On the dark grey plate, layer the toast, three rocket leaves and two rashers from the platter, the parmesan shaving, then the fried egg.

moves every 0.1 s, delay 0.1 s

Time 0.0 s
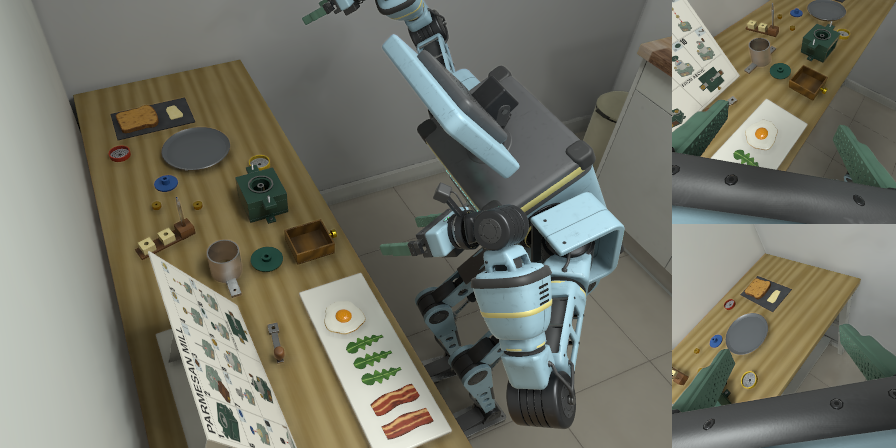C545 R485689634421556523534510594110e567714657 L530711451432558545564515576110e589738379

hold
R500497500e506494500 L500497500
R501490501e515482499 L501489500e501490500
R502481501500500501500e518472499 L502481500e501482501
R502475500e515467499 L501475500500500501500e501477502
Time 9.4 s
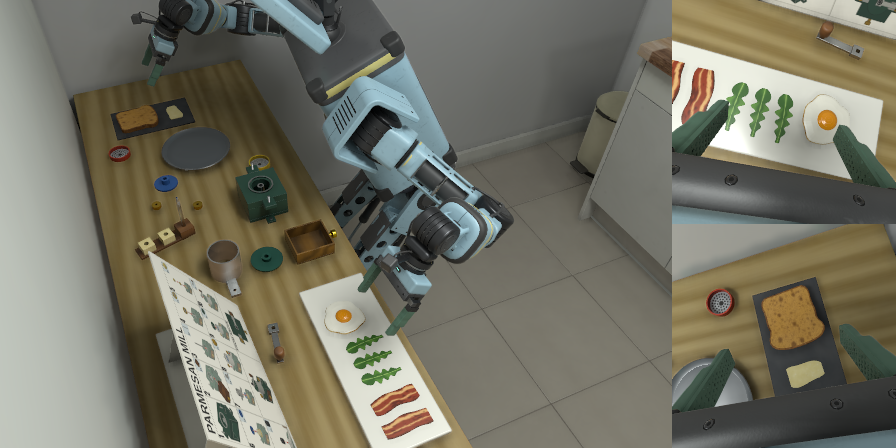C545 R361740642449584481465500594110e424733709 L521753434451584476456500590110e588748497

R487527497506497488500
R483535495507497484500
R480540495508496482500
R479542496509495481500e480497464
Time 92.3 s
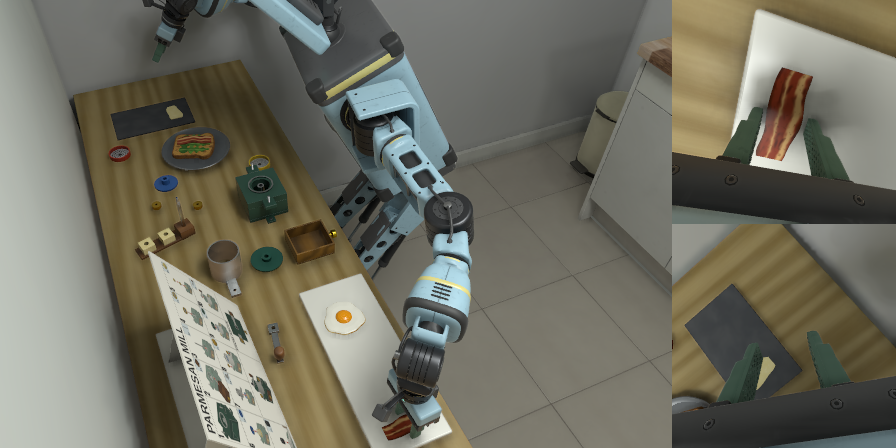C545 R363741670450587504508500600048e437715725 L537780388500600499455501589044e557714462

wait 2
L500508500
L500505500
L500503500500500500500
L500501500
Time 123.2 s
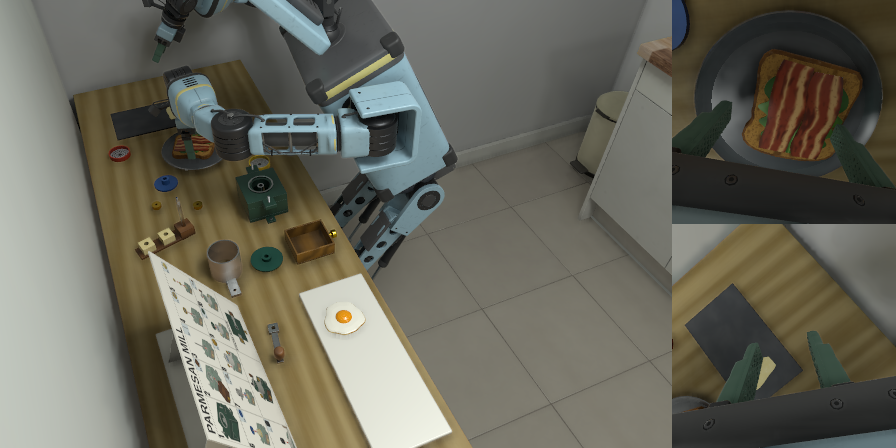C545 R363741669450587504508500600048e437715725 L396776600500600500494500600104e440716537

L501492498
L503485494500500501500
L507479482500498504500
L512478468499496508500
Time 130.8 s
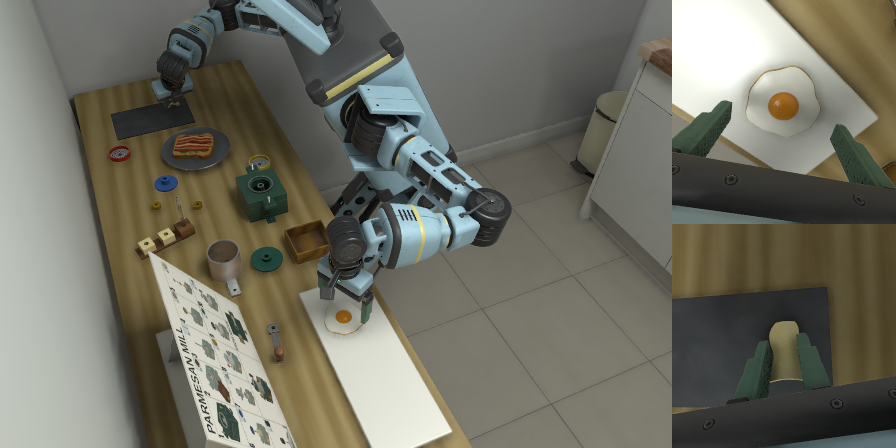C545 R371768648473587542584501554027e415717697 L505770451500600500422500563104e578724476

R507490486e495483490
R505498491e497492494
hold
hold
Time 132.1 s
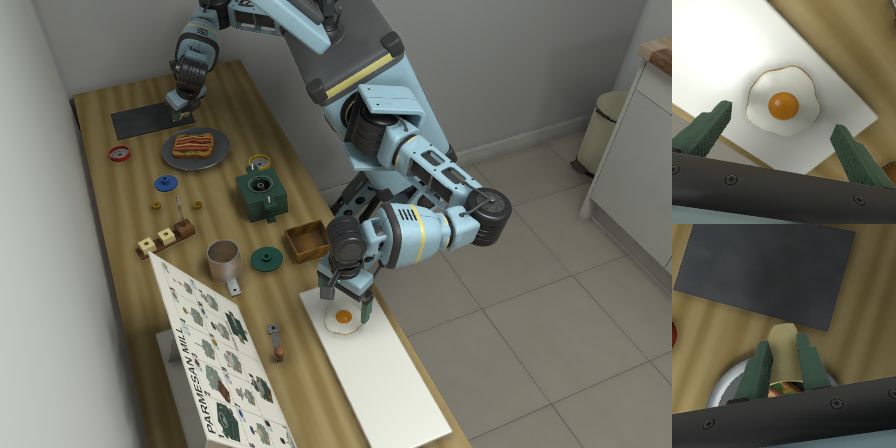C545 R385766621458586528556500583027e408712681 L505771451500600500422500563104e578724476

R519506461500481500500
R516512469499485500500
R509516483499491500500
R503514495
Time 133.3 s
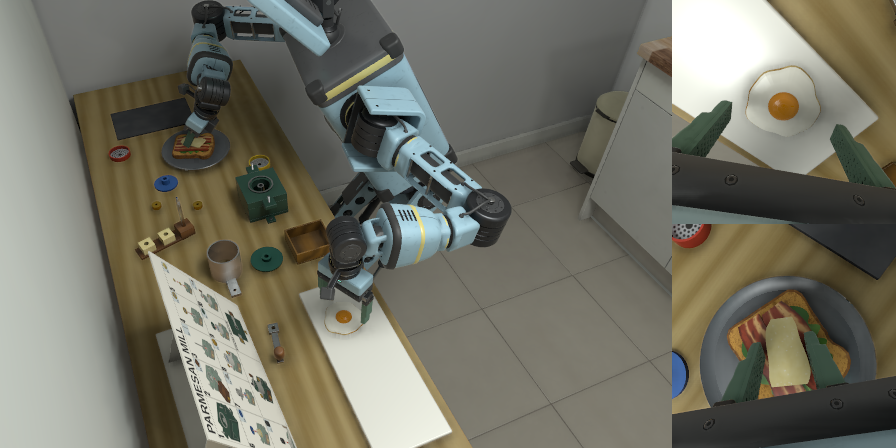C545 R393772605452586516531500595045e406716672 L505771451500600500422500563104e578724476

R500499500 L500501500
R499492500 L500506500500505500500
R498483502 L499513500500511500500
R493474507 L499517500500515500500
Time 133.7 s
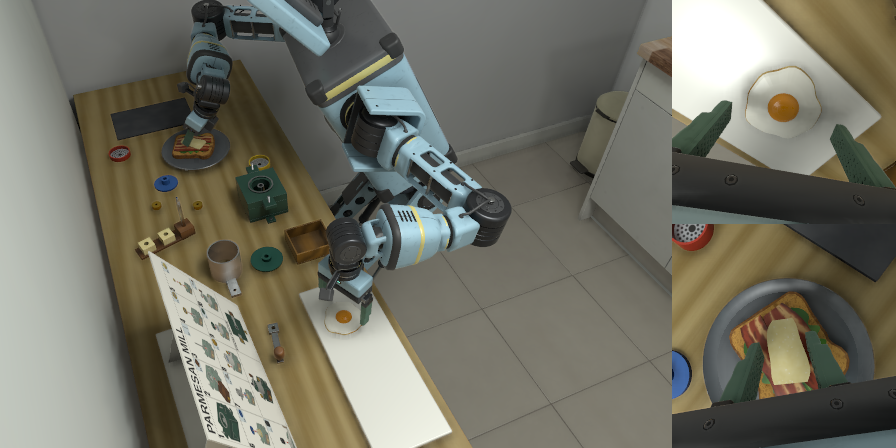C545 R393769605452586516531500595045e407714673 L505773451500600500427500569104e578724476

R486470513500499499500 L499518500500515500500
R475475522500498499500e507483526 L499515500500510500500
R466484530500498500500 L500511500e500504501
R462489533500498501500 L500509500
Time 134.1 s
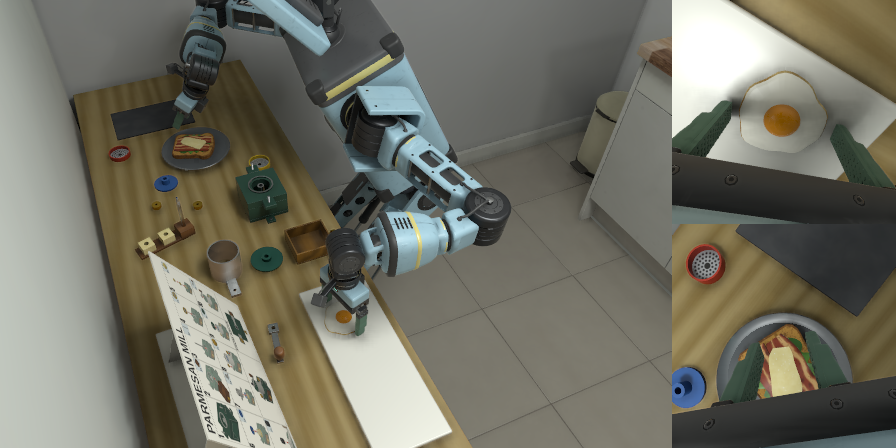C545 R383758614452587515529500596045e409707683 L505780451500600500438500579104e578724476

R462490533500497500500 L500509501
R462490533500497500500
R461489532500497500500
R461489532500497501500
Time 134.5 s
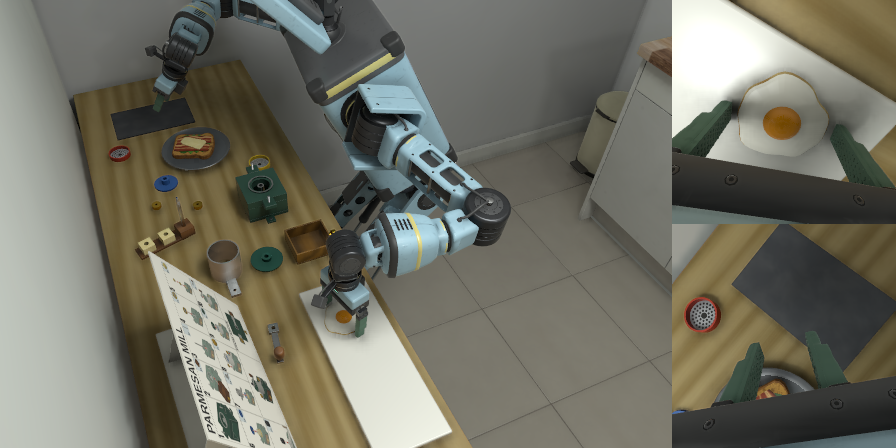C545 R368754627452587513526500597045e413707693 L505780451500600500438500579104e578724476

R462489532500497501500
R462489532
R462489532500498500500
R464489530500497501500e505496508
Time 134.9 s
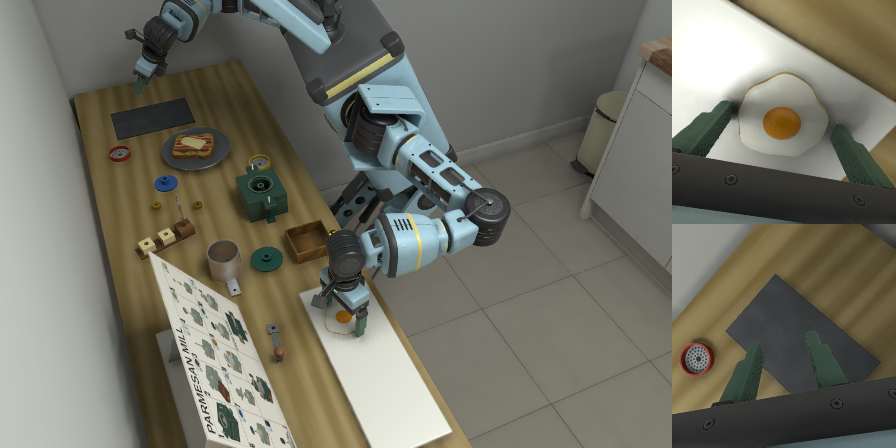C545 R352750641452587511522500597045e417707701 L505780451500600500438500579104e578724476

R468490527500497501500
R476493520
R484496512
R492498505
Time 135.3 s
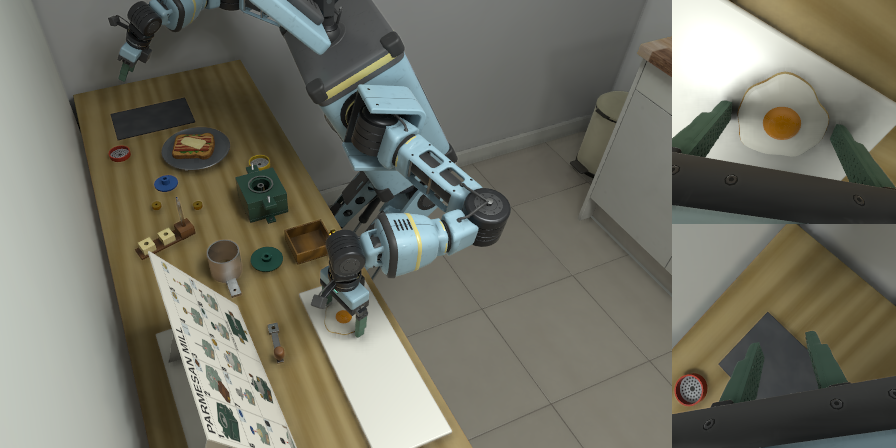C545 R339746653451587509519500598045e419706704 L505780451500600500438500579104e578724476

hold
hold
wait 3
R500500498
hold
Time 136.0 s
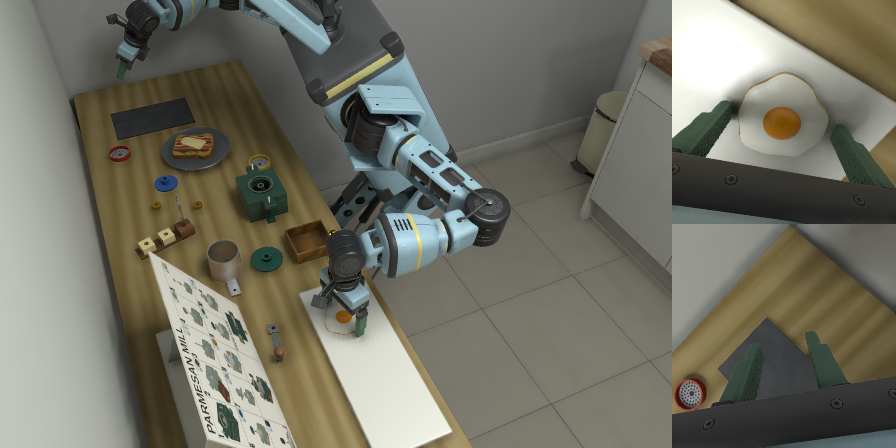C545 R339746653451587510519500598045e419706704 L505780451500600500438500579104e578724476

hold
hold
L500504500
L500501500
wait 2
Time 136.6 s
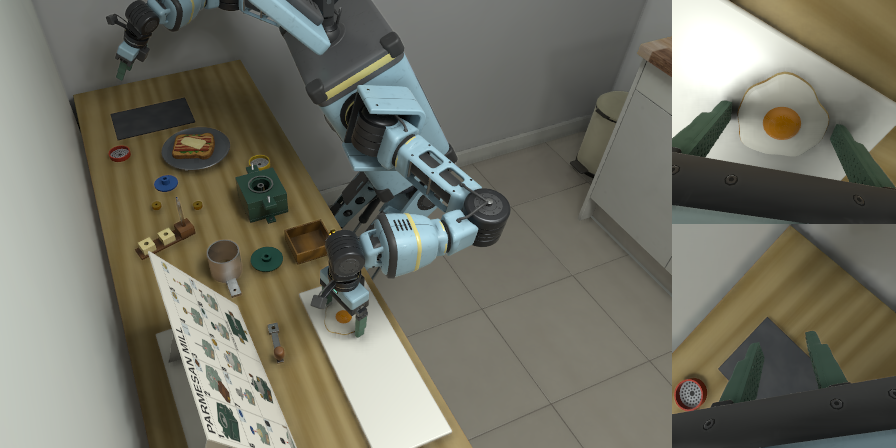C545 R339746652451587510519500598045e418706703 L505780451500600500438500579104e578724476

hold
L500500501500499500460
hold
hold
hold
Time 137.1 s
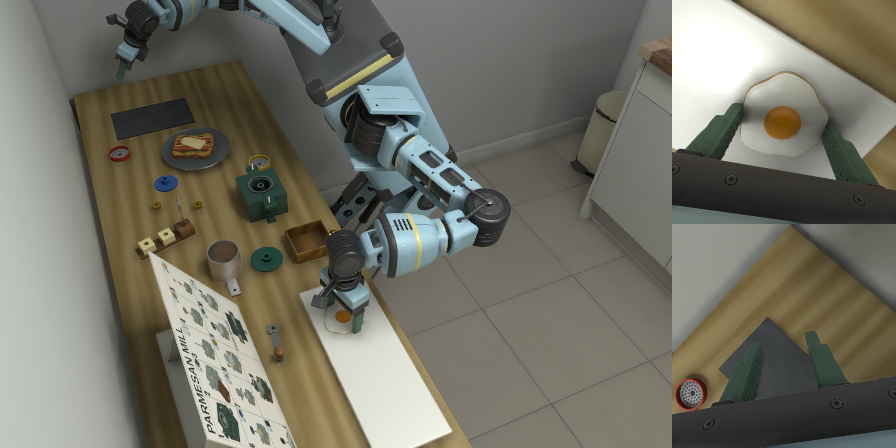C545 R339746652451587510519500598045e418706703 L505780451500600500438500578068e578724476

hold
hold
hold
hold
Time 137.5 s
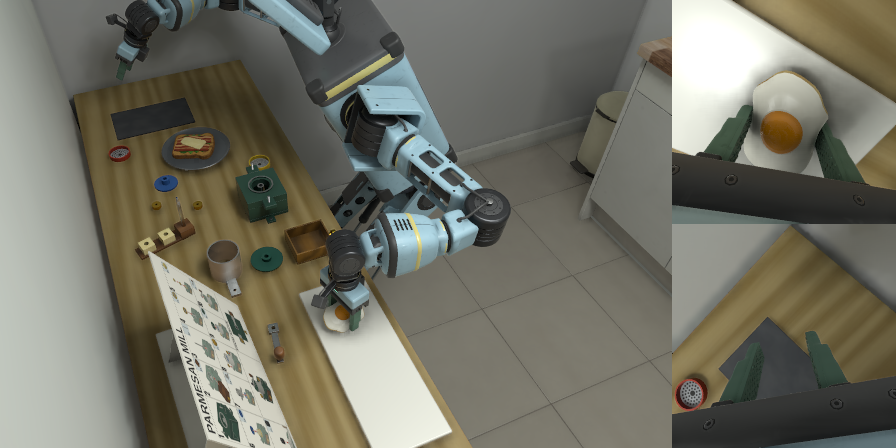C545 R339746652451587510519500598045e418706703 L505780451500600500438500578064e578724476

hold
L500493500500500500494
L499485500
L497476504
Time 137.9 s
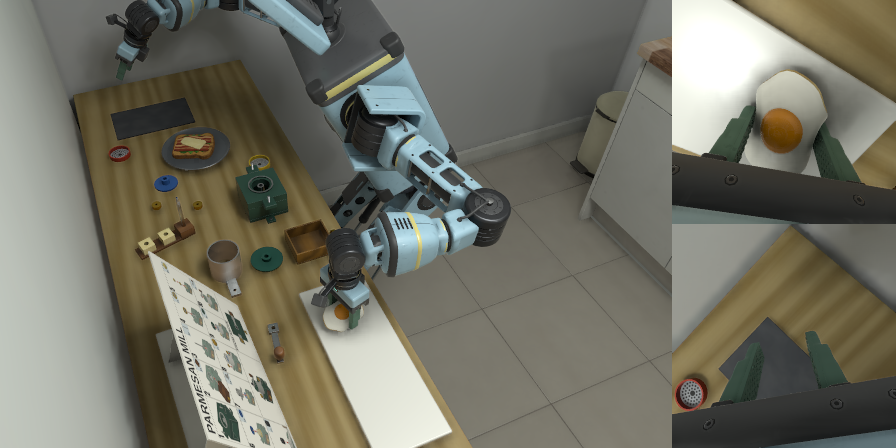C545 R339746652451587510519500598045e418706703 L505777451500600500438500578058e578723476

L495472508e497500497
L493480511e496500496
L491491512e494500495
L494497508500500500500
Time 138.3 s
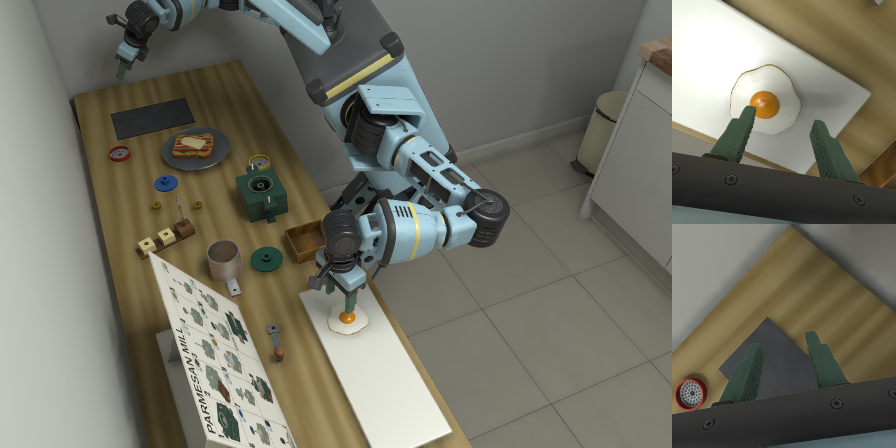C545 R339746652451587510519500598045e418706703 L502769455500600500438500578058e576723474

hold
hold
hold
L504503494500500500540
L508505489500499500540
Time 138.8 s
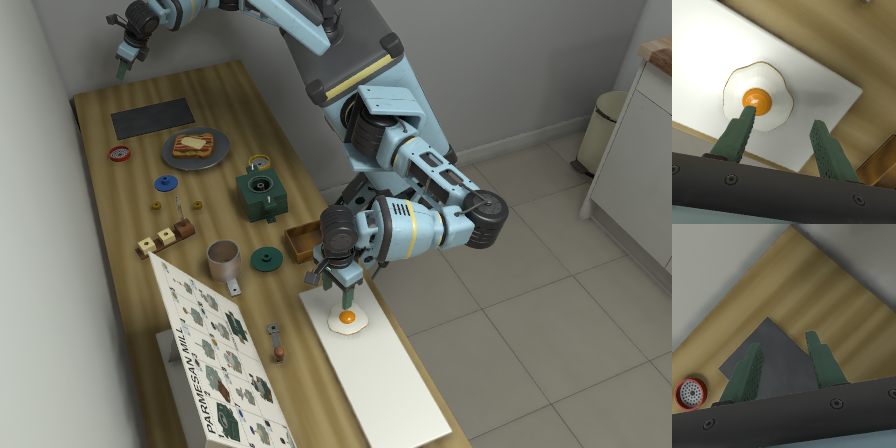C545 R339746652451587510519500598045e418706703 L501768456500600500438500578058e576723474

L510506488500499500536
L509506489500499500500
L505503493
hold
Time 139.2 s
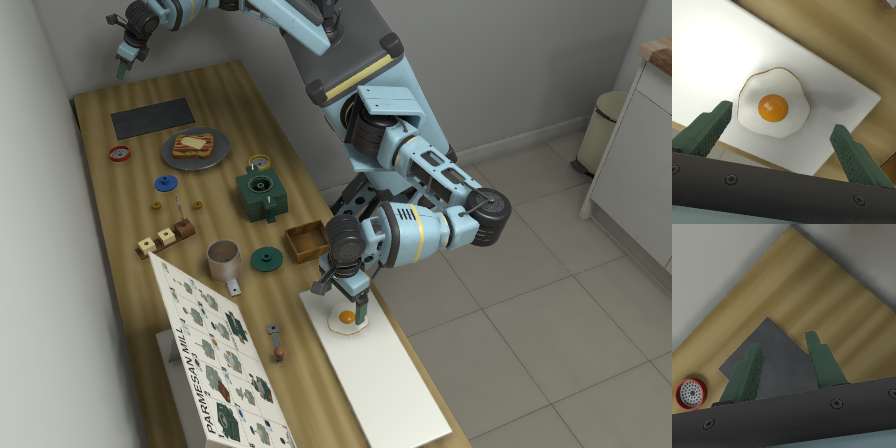C545 R339746652451587510519500598045e418706703 L505771451500600500437500577104e578723476

hold
hold
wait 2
L501506500500504500500
L503512500500508500500
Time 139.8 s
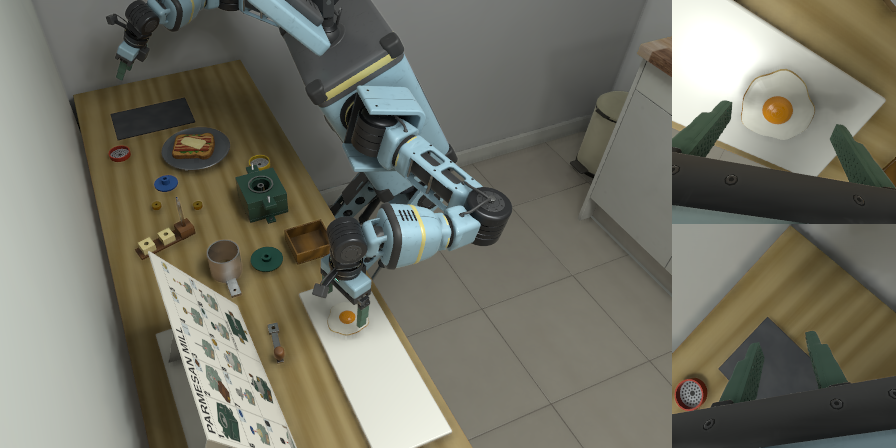C545 R339746652451587510519500598045e418706703 L505771451500600500437500578104e578723476

L504516499500510500500e503504504
L504517499500510500500
L503515500500507500500
L501512500
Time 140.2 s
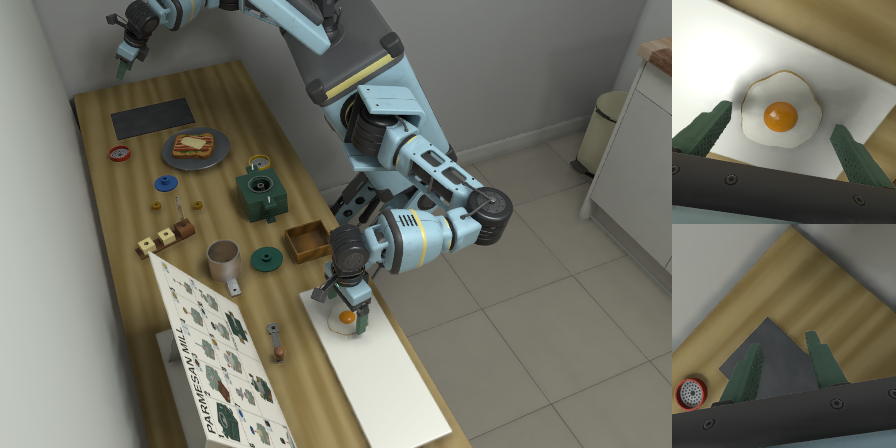C545 R339746652451587510519500598045e418706703 L507778450500600500449500586104e580724477

L500509500
L500508500
hold
L500507500
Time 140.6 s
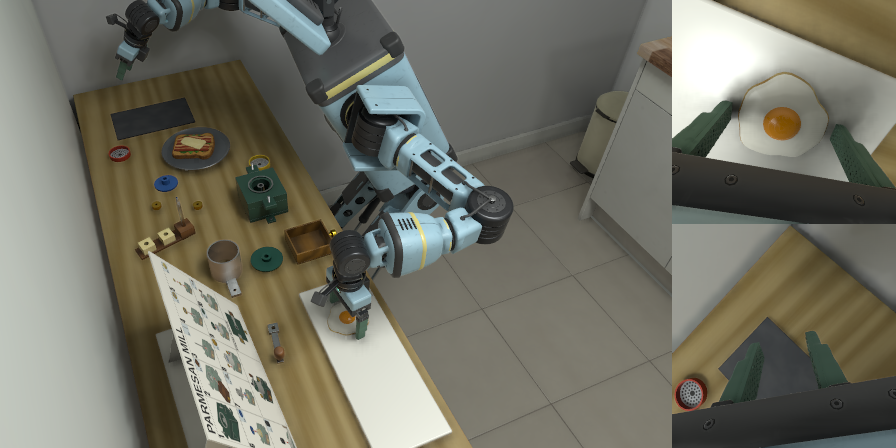C545 R339746653451587510519500598045e418706703 L507780450500600500450500587103e580724477

hold
hold
L500504500
L500501500
hold
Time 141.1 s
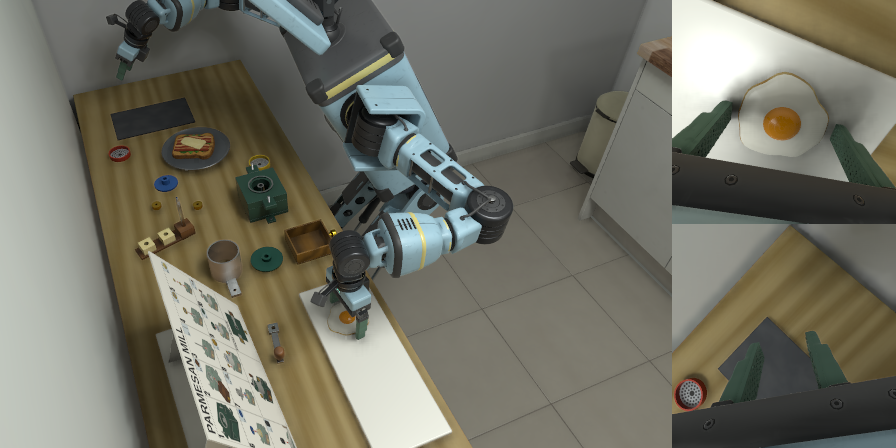C545 R339746652451587510519500598045e418706703 L507780450500600500450500587103e579723477

hold
hold
L500501500500500500460
L500501500500500500460
L500501500500500500460
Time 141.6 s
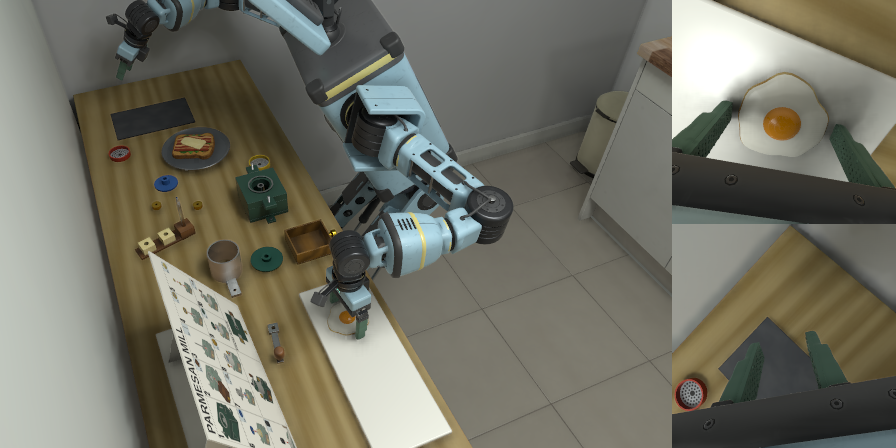C545 R339746652451587510519500598045e418706703 L507780450500600500450500587088e580723477

L500501501500500500470
hold
L500501500500499500497
hold
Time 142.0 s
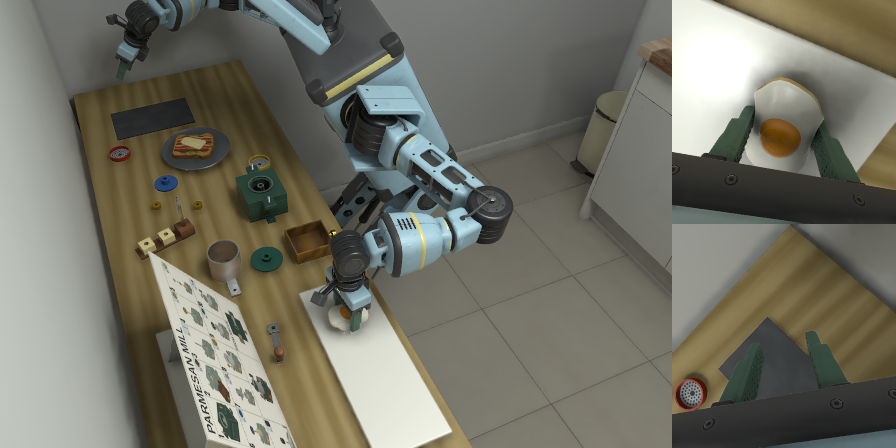C545 R339746652451587510519500598045e418706703 L507780450500600500450500587059e580723477

L500501500500500500500
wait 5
L500500500
hold
hold
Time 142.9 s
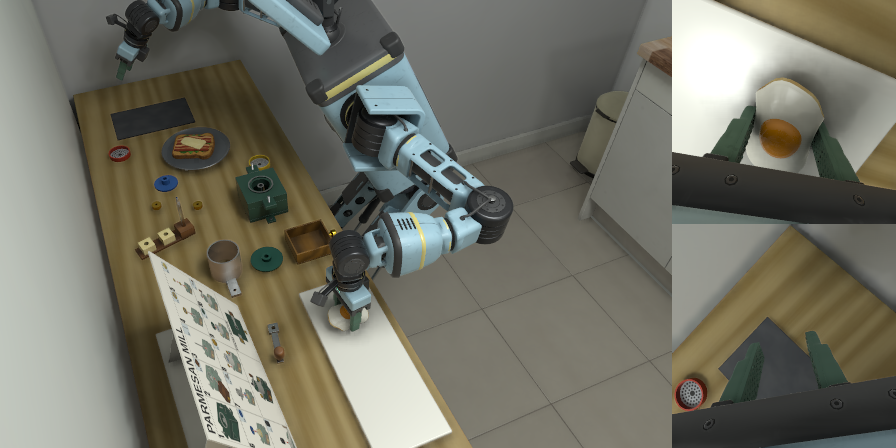C545 R339746652451587510519500598045e418706703 L507780450500600500450500586057e580723477

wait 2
L500498500
L500496500
L500493500
L500491500
L500489500
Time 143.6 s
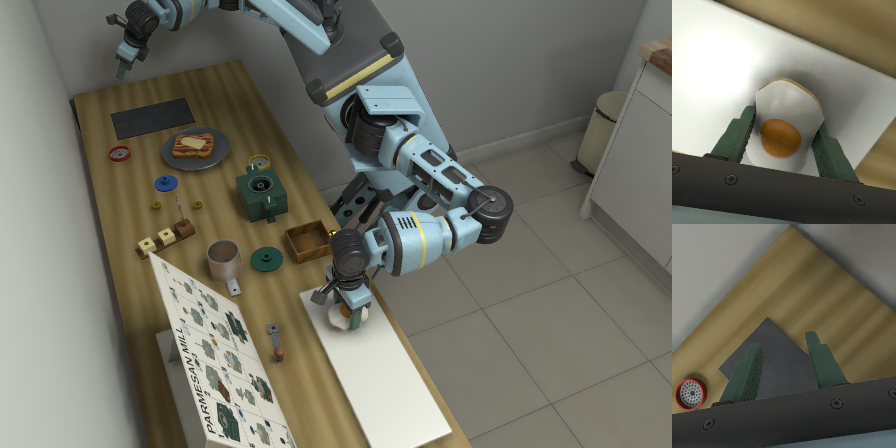C545 R339746652451587510519500598045e418706703 L507779450500600500450500586057e580723477

L500490500
L500494500
hold
hold
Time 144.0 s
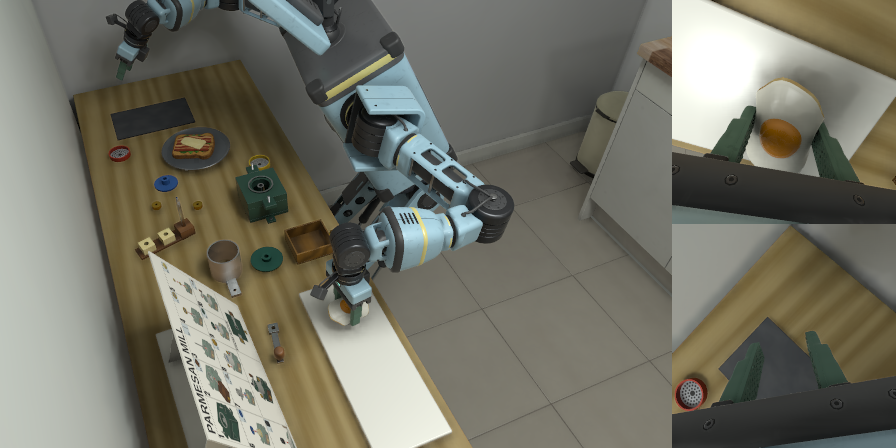C545 R339746652451587510519500598045e418706703 L507775451500600500450500586057e580722477

L495496506500501500500
L488492513500503500500e495501495
L480487522500506500500e488502490
L473483529500507500500
